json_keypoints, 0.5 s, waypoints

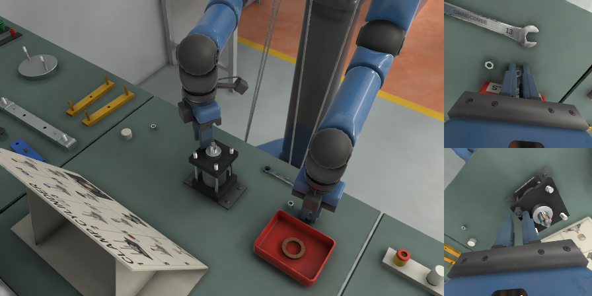R 531 -2 981, 0 0 -100, 45 89 0, 19. L 490 270 864, 0 0 -100, -13 99 0, 12. Base. Camera 977 388 1599, -54 -41 -74, -59 80 -1
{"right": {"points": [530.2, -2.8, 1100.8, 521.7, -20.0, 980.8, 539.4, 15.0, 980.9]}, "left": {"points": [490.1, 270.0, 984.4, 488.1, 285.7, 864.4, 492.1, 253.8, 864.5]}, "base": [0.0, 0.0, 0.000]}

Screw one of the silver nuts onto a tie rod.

{"right": {"points": [506.7, -11.1, 1099.2, 498.2, -28.4, 979.3, 515.4, 5.7, 979.2]}, "left": {"points": [490.2, 268.9, 984.3, 488.9, 278.8, 864.3, 491.4, 258.9, 864.3]}, "base": [0.1, -0.5, -0.002]}
